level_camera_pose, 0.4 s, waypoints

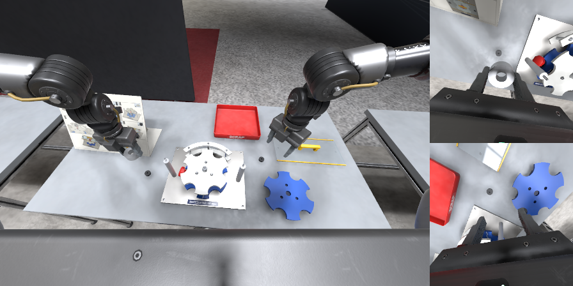R 239 447 304, 0 100 0, 60 0 -80, 70. L -309 453 281, 0 100 0, 100 0 -8, 51. Base. Head 0 54. Camera 639, 0 81 58, 100 0 0
R560612326500600500560500420070 L423613320500600500600500492051 B500500500 E500500

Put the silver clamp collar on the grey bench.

R526612311499600500587500450070 L388628323500600500600500492041
